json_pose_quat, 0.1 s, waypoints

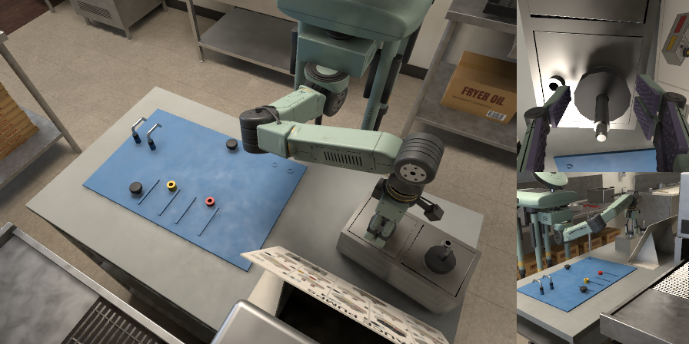R 588 305 1051, 0 -1 -100, 100 -10 0, 72. Base. Camera 1031 275 1774, -49 -33 -81, -50 86 -5
{"arm": {"position": [0.588, 0.305, 1.051], "rotation": [0.002, 0.740, 0.672, -0.003], "gripper": 0.072}, "base": [0.000, 0.000, 0.000]}

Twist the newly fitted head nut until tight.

{"arm": {"rotation": [0.001, 0.485, 0.874, -0.005]}, "base": [0.000, 0.001, 0.000]}
